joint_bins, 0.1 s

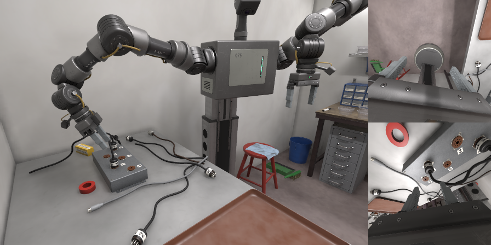R joints 127 60 107 77 69 47 61, 188 -688 970, 4 47 -88, -98 18 5, 52. L joints 128 10 -111 128 -56 21 -153, 379 77 1090, 0 0 -100, 0 -100 0, 110. Torso joints 773. Base. Camera 955 -633 1283, -89 32 -32, 34 94 -2

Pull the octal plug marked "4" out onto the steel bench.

120 137 143 120 121 132 122 120 127 128 127 128 128 128 127 255 129 128 128 128
